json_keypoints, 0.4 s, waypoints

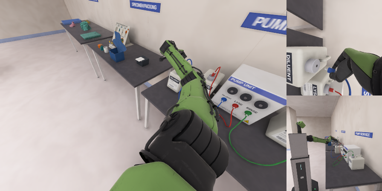R 292 -776 262, -72 -27 -64, 33 -95 3, 5, tips 16 33 124, 15 60 126, 6 45 63, -10 43 56. Base. Head -50 48. Camera 101 -61 640, 43 -51 -74, -77 -64 0
{"arm": {"points": [378.2, -744.0, 338.8, 287.9, -764.1, 261.3, 296.1, -787.8, 262.0], "thumb": [16.0, 32.6, 124.0], "index": [15.5, 60.3, 125.6], "middle": [6.2, 44.8, 62.8], "ring": [-10.1, 43.0, 55.5]}, "base": [0.0, 0.0, 0.000], "head": [-0.871, 0.837]}

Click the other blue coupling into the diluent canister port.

{"arm": {"points": [392.4, -729.4, 329.6, 305.1, -753.8, 250.4, 312.1, -772.5, 250.9], "thumb": [15.6, 44.4, 120.2], "index": [17.5, 48.2, 121.6], "middle": [6.1, 44.9, 62.8], "ring": [-10.1, 42.8, 55.7]}}
